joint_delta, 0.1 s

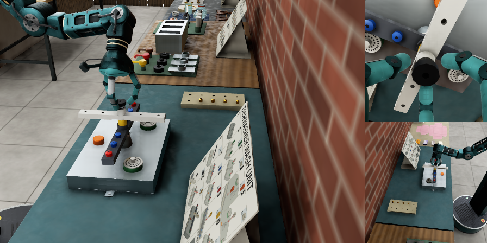R joints 31 37 63 -41 -99 -95, 466 -315 1005, 0 0 -100, 55 84 0, 44, tips 0 -30 152, 26 15 152, -26 15 153. Torso joints 840. Base. Camera 292 -1340 1504, 30 82 -49, 94 -35 0

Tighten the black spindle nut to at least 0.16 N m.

R481483537496473500501t500500500i500500500m499500500 B500500500
